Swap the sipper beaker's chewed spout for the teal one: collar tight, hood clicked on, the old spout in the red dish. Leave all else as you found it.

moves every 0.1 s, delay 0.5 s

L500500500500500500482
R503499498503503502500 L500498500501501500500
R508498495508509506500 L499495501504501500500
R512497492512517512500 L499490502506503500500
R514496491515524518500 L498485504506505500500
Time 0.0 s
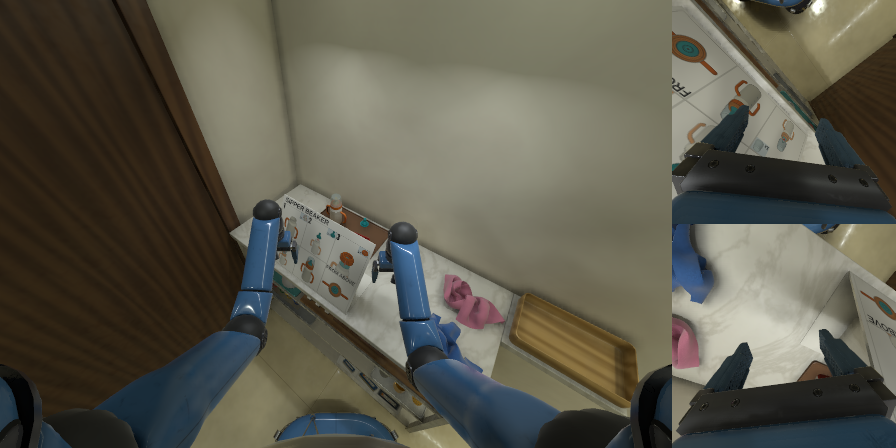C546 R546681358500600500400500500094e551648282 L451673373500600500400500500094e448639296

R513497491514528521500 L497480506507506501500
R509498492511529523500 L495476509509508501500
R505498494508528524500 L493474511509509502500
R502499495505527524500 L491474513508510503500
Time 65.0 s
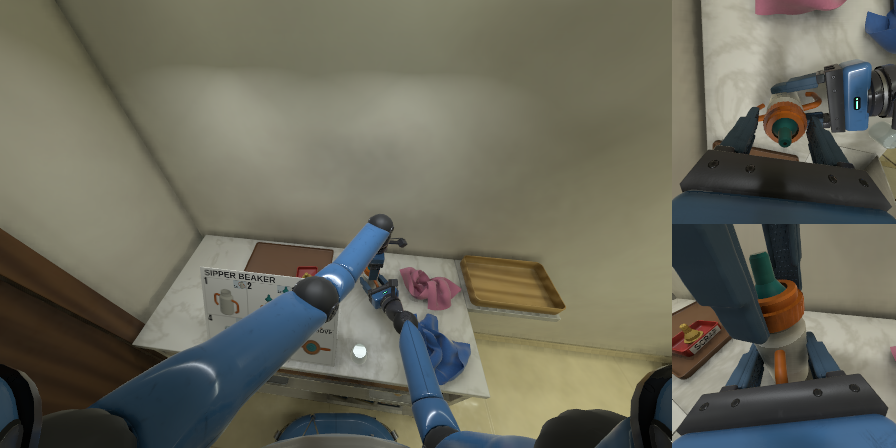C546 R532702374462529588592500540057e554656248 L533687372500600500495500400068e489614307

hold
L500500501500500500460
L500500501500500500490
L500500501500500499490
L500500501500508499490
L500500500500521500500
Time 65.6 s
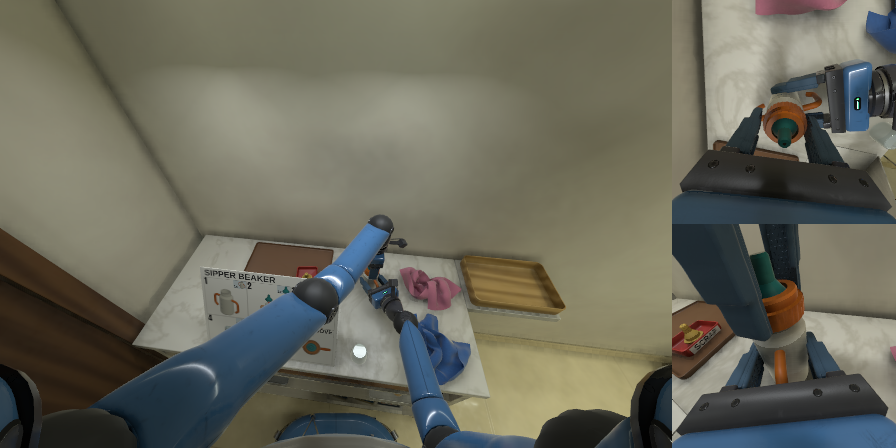C546 R532702374462529588592500539057e554656248 L533687372500600500495500400055e489615306

L500500500501534500500
L500500501500546500500
L500500501500552500500
L500500501501553500500
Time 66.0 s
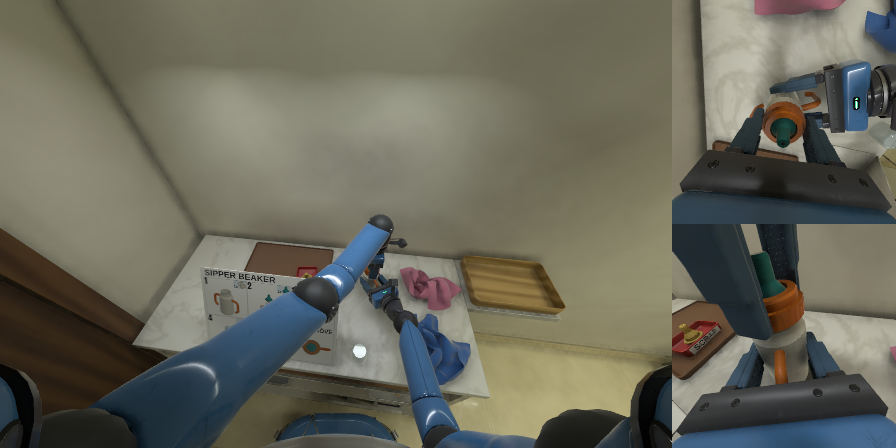C546 R532702374462529588592500539057e554656248 L533687372500600500495500400055e489615307

L500500501501554500500
L500500501500554500500
L500500501500554500500
L500500501501554500500
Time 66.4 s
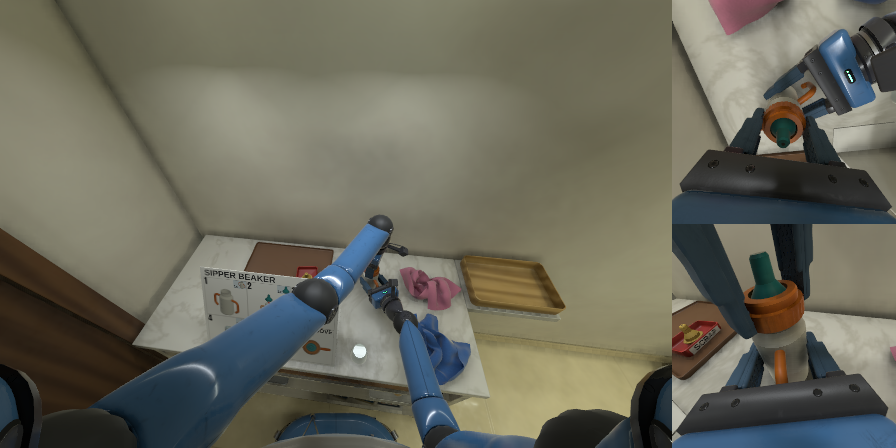C546 R532702374462529588592500539057e554656248 L533687372500600500448500414055e489615307

L501500501501554500500
L501500501501554500500
L501500501501554500500
L501500501500554500500
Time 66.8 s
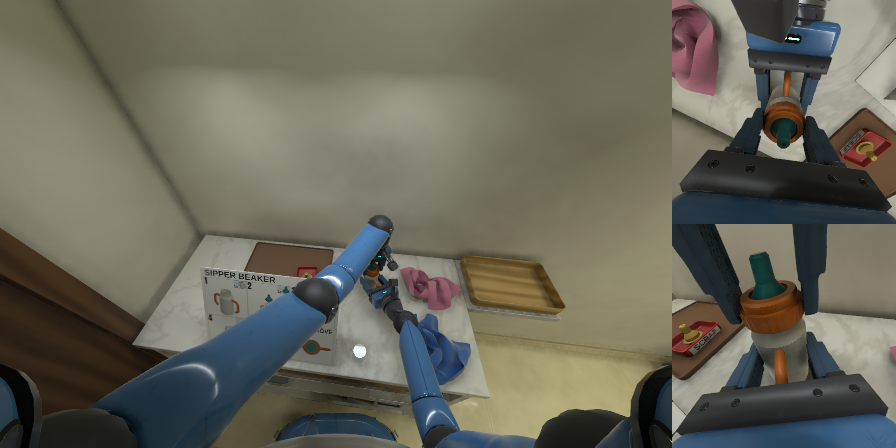C546 R532702374462529588592501539057e554656248 L533687372500600500402500480055e489615307

L501500501500554499500
L501500501501554499500
L501500501501554499500
L502500501501554500500
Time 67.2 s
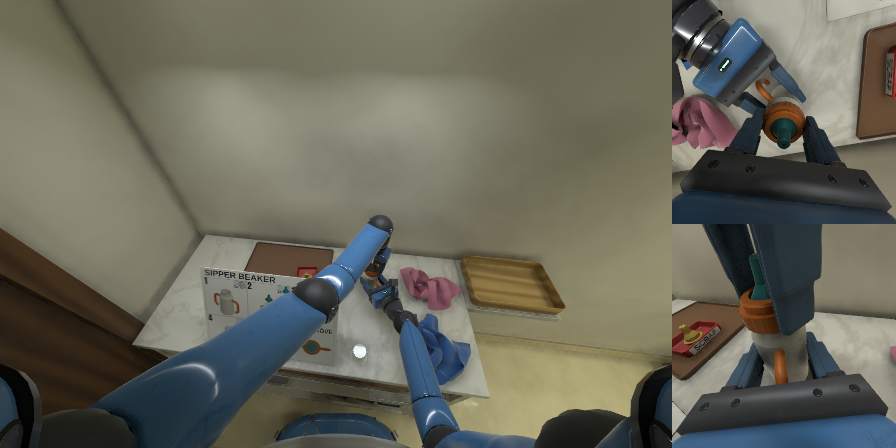C546 R532702374462528588592501539057e554656248 L533687372500600500419500558055e489615307

L502500500501554500500
L501500500500554499500
L501500500500554499500
L501500500501554499500
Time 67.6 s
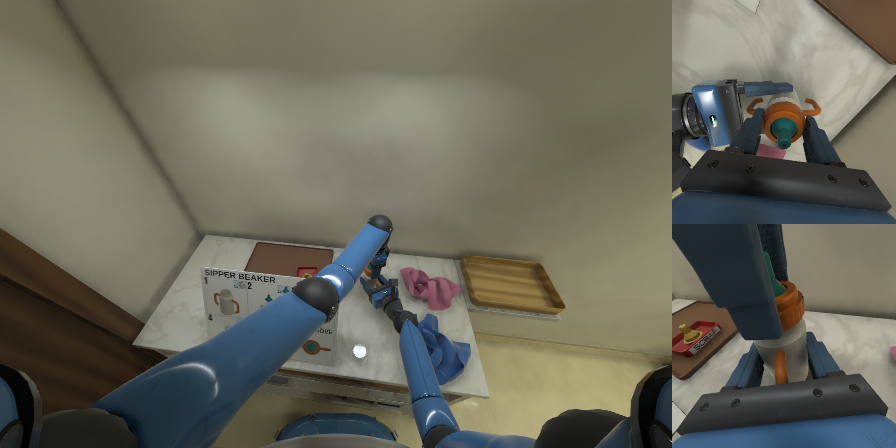C546 R532702374462529588592500539057e554656248 L533688372500600500488500599055e489615307

L501500500501550500500
L501500500500543500500
L501500500500534499500
L500500500500525499500
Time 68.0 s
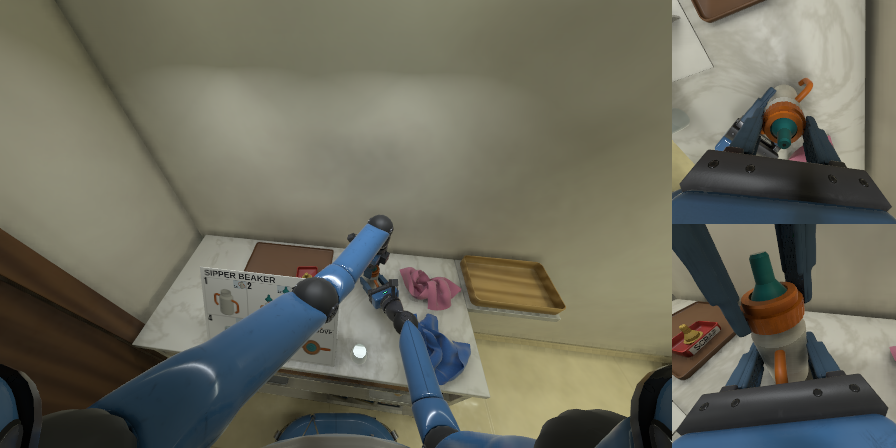C546 R532702374462528588592500539057e554656248 L533688372500600500565500576055e489615307

L500500500500516500500
L500500500500508500500
hold
hold
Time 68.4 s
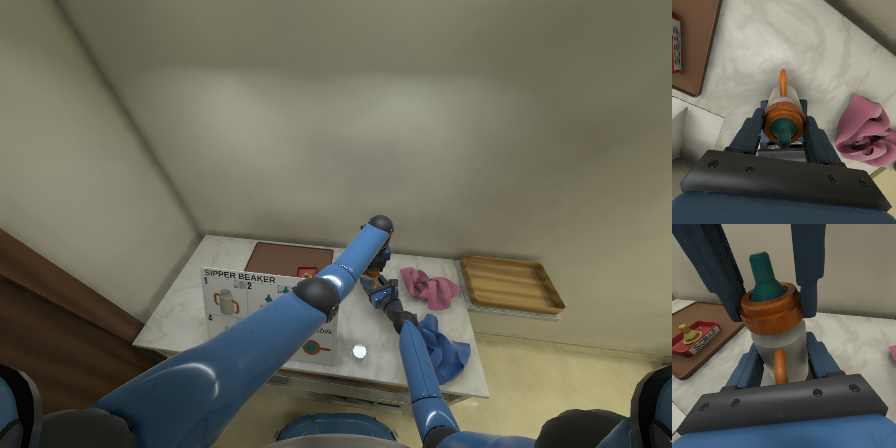C546 R532702374463528588592500539057e554656248 L533688372500600500599500511055e489615307

L500500500500502500517
hold
hold
hold
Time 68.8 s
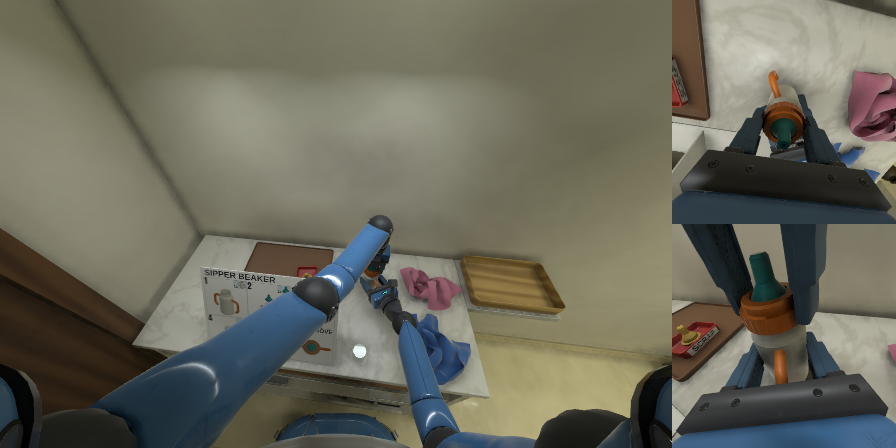C546 R532702374464529589593500537057e554656248 L533688372500600500599500488055e489615307

hold
hold
L500495500
L500488500
L500477500
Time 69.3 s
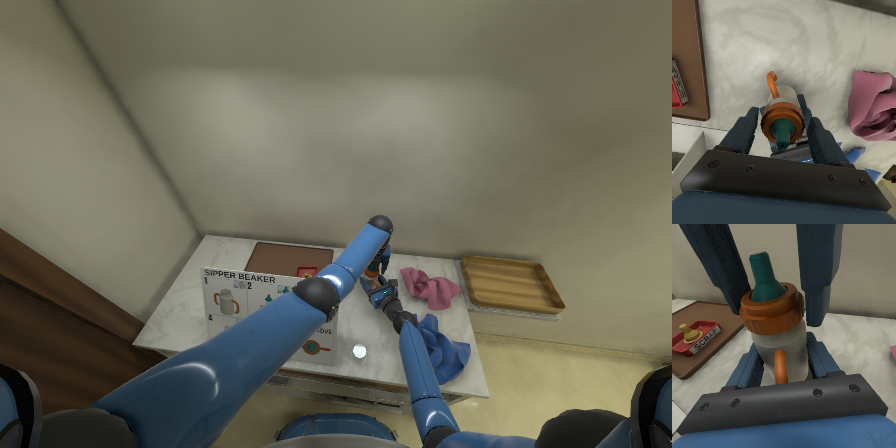C546 R532702374462528588592500539057e554656248 L533688372500600500599500487072e489615307

L500465500
L499458497500499500500
L499456494500496500500
L498463488499491500500
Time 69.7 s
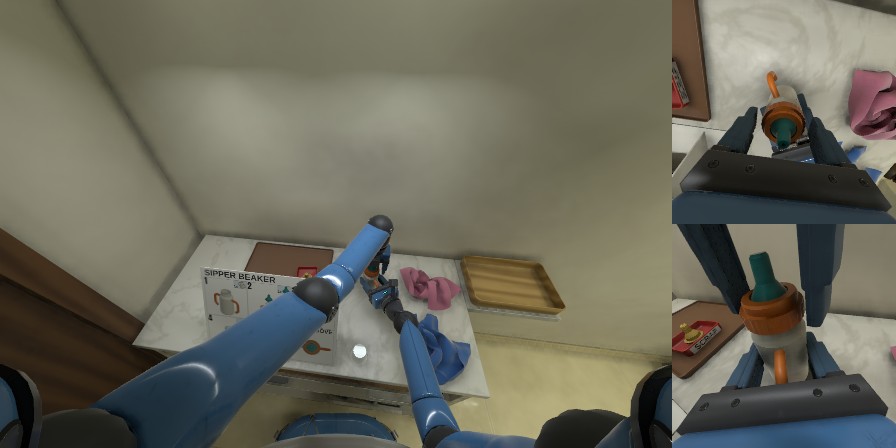C546 R532702374462529588592500540057e554656248 L533687372500600500599500487072e489615307

L496476482499486500500
L494488475501481498500
L493495469505476495500
L492498464507473492500
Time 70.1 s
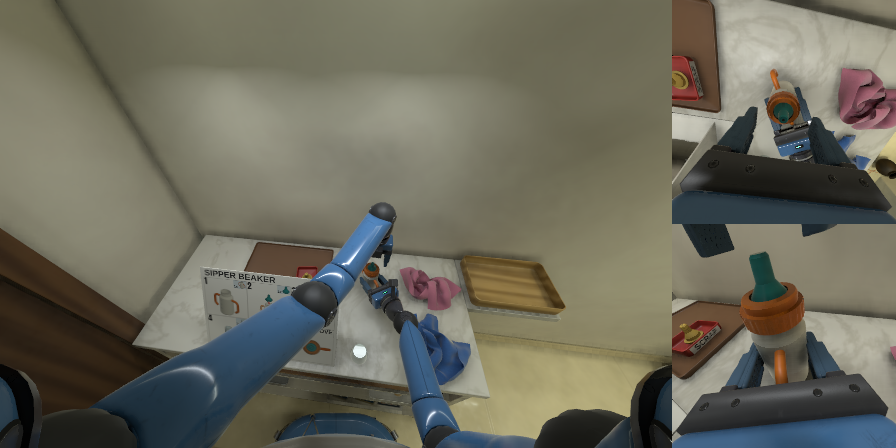C546 R532702374462529588592500540057e554656248 L533673372500600501599500487072e488618305

L490502457507468490500
L489506452505463488500
L489509450501462488500
L489510450497462489500
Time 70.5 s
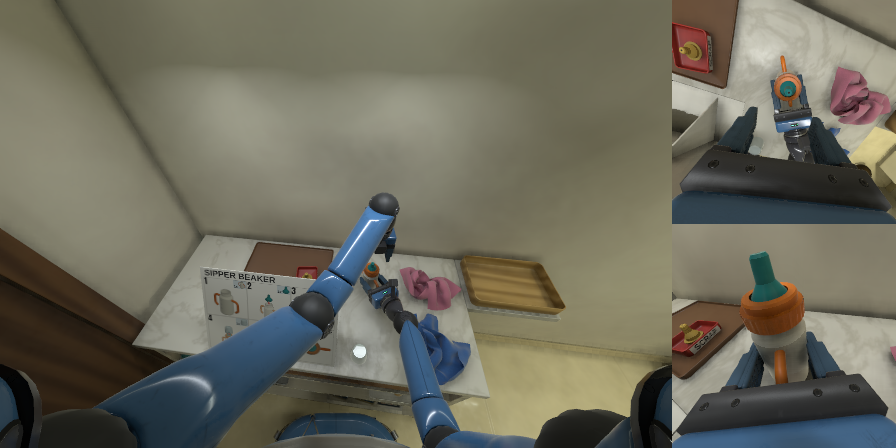C546 R532702374462529588592500540057e554656248 L531661364502600502600498507072e486624300

L490514451494463491500
L490519453492465493500
L490526456490467496500
L491533461489470500500
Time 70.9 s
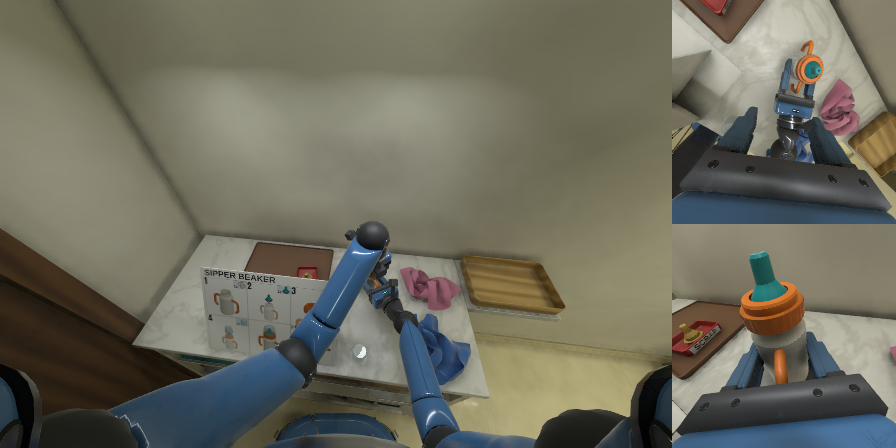C546 R532702374462529588592500540057e554656248 L527661346513598516583480552072e476642281

L493540468488476505500
L495544476487481508500
L497546485490488508500
L499544492494494506500
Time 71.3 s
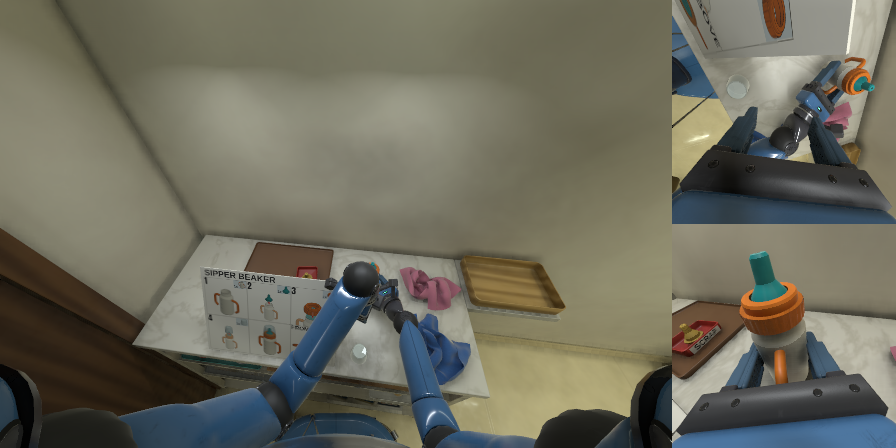C546 R532702374462529588592500540057e554656248 L523667324517597518540476589072e466652264

L499534496497497503500
L499521498
L500510499
hold
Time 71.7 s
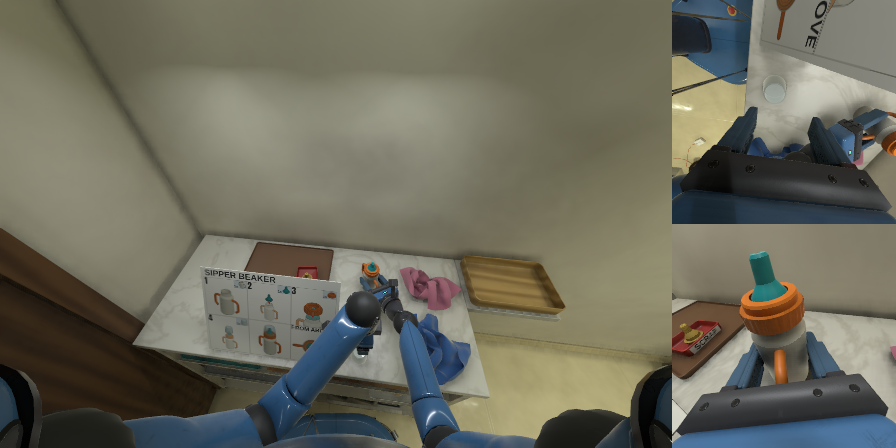C546 R532702374462529588592500539057e554656248 L519684310506600506503494600072e461654256

hold
hold
L500505501
L499511501
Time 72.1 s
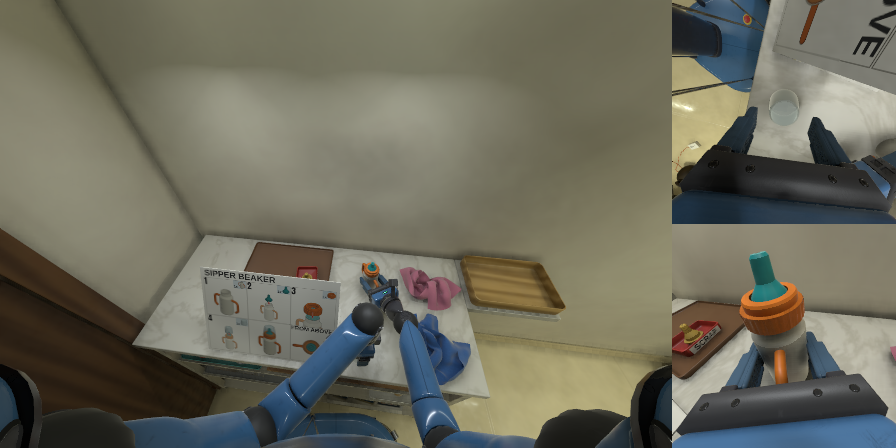C546 R532702374462529588592500540057e554656248 L519699308500600500497500600072e460655255

L499517500
L500521500
L500519500
L500515500
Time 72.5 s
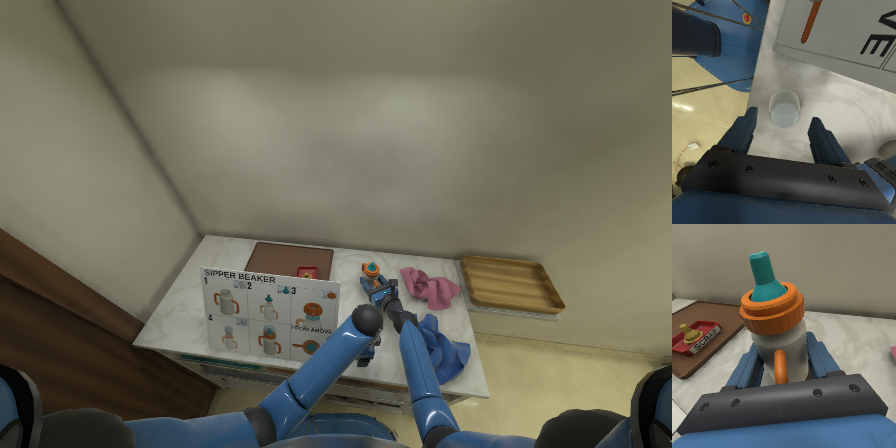C546 R532702374462529588592500540057e554656248 L519700308500600501497499600072e460655255

L500511500
L500507500
L500503500
hold
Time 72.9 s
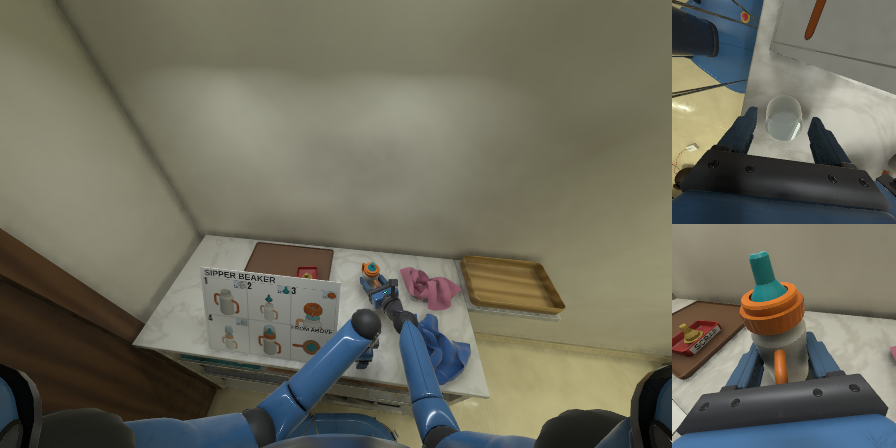C546 R532702374462529588592500540057e554656248 L519708308500600500497500600072e459655255

hold
L500500500500500500460
L500500500500500500460
L500500500500500500460
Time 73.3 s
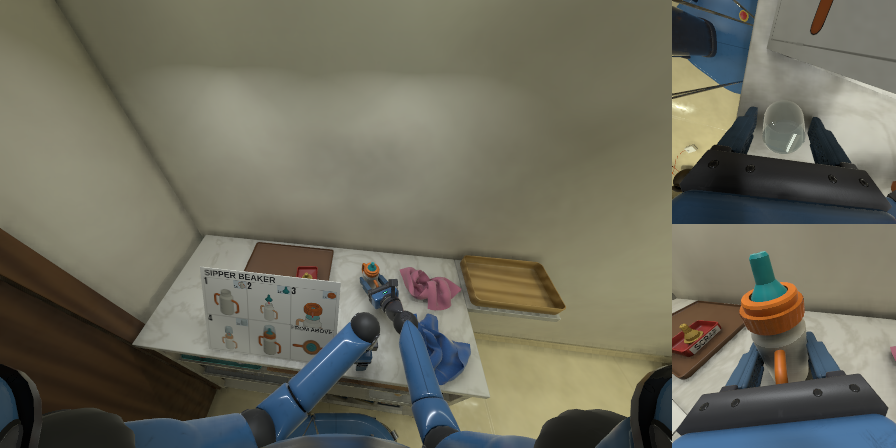C546 R532702374462529588592500540057e554656248 L519713308500600500497500600072e459655254

hold
L500499500500500500460
L500499500500500500460
L500498500500500500490
L500492500500500500490
L500483500500500500490
L500468500
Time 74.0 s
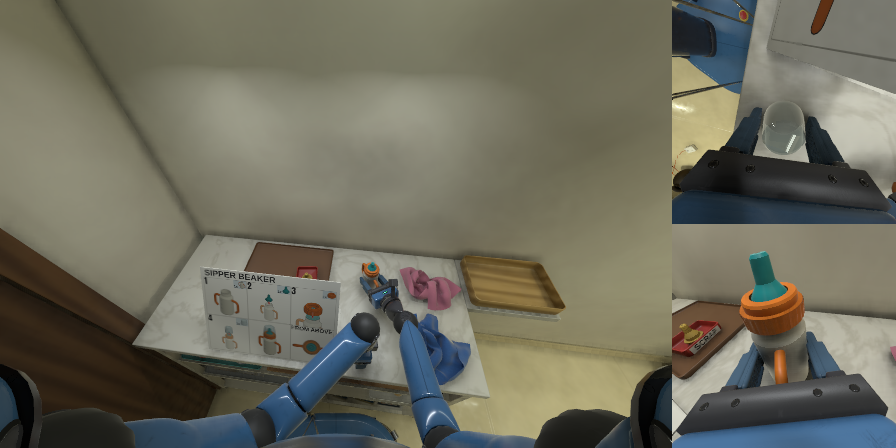C546 R532702374462529588592500540057e554656248 L519713308500600500497500600054e459655254

L500455500
L500449500501500498500
L501448503504500496500
L502450513507501493500
